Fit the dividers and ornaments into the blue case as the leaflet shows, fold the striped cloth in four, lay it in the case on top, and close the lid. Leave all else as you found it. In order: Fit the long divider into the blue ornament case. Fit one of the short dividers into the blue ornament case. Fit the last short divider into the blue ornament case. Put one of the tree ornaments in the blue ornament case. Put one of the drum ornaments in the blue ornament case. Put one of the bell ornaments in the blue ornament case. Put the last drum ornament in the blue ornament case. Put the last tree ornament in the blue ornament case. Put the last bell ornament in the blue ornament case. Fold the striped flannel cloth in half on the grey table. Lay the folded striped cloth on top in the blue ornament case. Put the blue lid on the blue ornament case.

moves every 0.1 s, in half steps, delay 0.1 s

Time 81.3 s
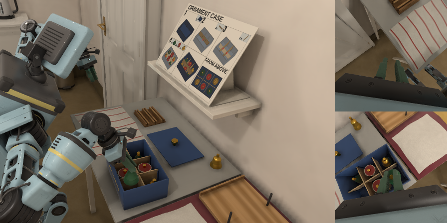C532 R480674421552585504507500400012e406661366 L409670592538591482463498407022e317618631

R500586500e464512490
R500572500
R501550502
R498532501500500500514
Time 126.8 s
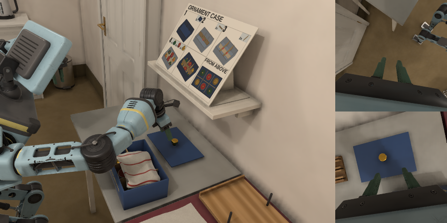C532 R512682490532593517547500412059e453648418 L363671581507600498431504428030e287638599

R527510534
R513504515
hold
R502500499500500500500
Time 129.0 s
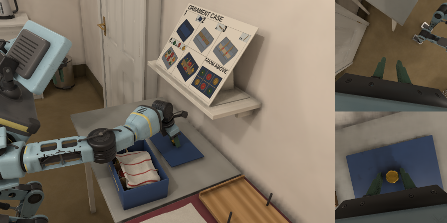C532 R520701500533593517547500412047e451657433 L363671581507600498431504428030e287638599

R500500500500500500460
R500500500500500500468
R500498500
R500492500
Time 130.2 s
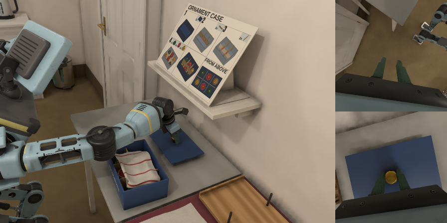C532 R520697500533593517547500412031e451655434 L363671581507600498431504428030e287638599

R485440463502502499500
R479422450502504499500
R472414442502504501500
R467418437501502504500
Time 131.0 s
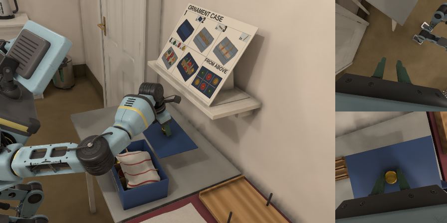C532 R505668473531593518544502410031e452643401 L363671581507600498431504428030e287638599

R431476416500502506500
R429484417
R427498417499502504500
R430510421500504506500e467512412
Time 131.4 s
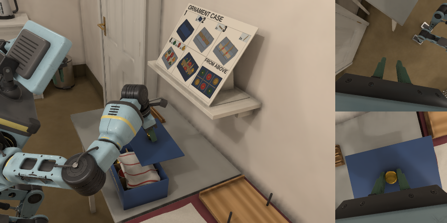C532 R490665455529594517542503410031e448645381 L363671581507600498431504428030e287638599

R441530434e469518424
R456544451e471520438
R475546472e482518461
R491536490
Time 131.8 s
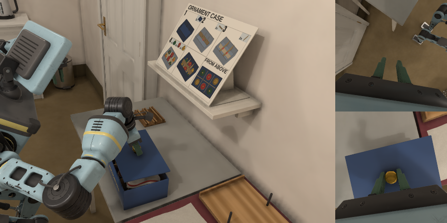C532 R480673444527595517541504409031e442648367 L363671581507600498431504428030e287638599

R499524498501500502500
R502516499
R503508495
R503506491
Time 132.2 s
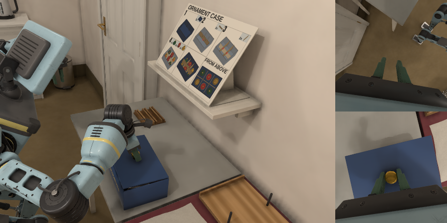C532 R480677444527595517541505409031e441650366 L363671581507600498431504428030e287638599

R502508493495500497500
R500510500491500497500
R504508505
R508504506499500498500
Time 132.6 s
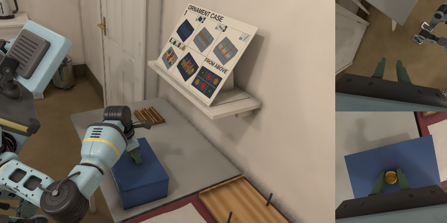C532 R480678443528595513541500409031e441650366 L363671581507600498431504428030e287638599

R505502503503500495500
R501504502505500490500
R498504501
R498504501503500495500
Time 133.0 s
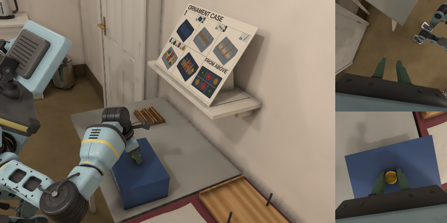C532 R481679444533593515541500409031e441651366 L363671581507600498431504428030e287638599

hold
hold
R498502501501500502519
hold
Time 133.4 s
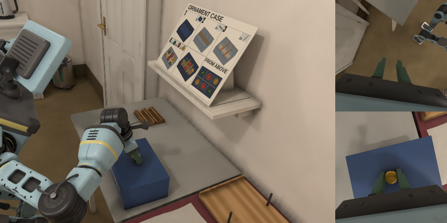C532 R481679444534593516541500409034e440651365 L363671581507600498431504428030e287638599

R498500499
R498494499
R493482498
R486464494
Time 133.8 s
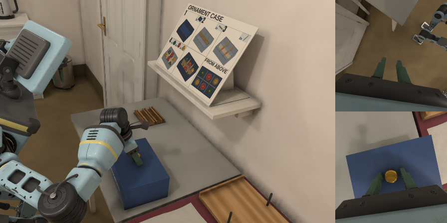C532 R480678443534593516541500409050e440651365 L363671581507600498431504428030e287638599

R471434488498500501500
R458410479499500502500
R444404473498500507500
R436414469497500509500e489458497
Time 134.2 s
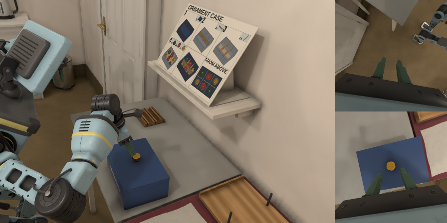C532 R471661439532594515541500409050e439645364 L363671581507600498431504428030e287638599

R448438474496500507500e490470495
R465462481498500507500
R485484492
hold
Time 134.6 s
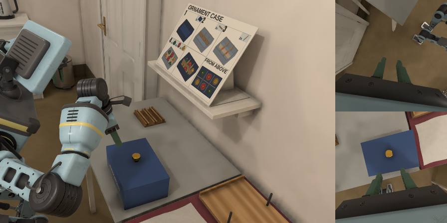C532 R463651435528595513541501409050e438641364 L363671581507600498431504428030e287638599

R500500500498500501500
hold
hold
hold
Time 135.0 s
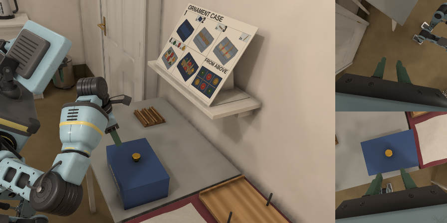C532 R463651435528595512541500409050e438641364 L363671581507600498431504428030e287638599

hold
hold
hold
hold
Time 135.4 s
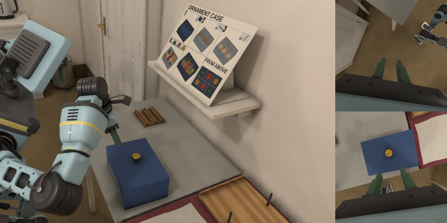C532 R463651435528595512541500409050e438641364 L363671581507600498431504428030e287638599

hold
hold
hold
hold
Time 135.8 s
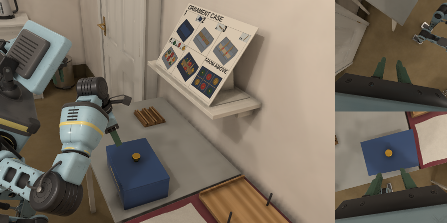C532 R463651435528595512541500409050e438641364 L363671581507600498431504428030e287638599

done
